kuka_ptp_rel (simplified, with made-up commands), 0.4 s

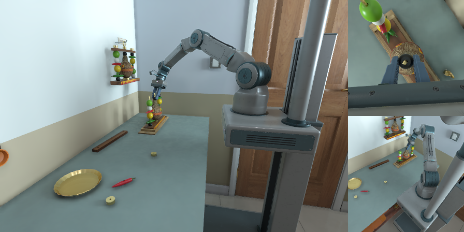R joints 44 58 8 64 19 64 71, 615 -336 200, 21 37 -91, 87 -49 0, 25. Torso joints 592. Base. Camera 229 862 434, 20 -94 -28, -98 -21 1

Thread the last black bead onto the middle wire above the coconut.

PTP_REL {A1 0.00, A2 -0.04, A3 -0.01, A4 -0.01, A5 0.00, A6 0.07, A7 0.02}
GRIP(42.1)
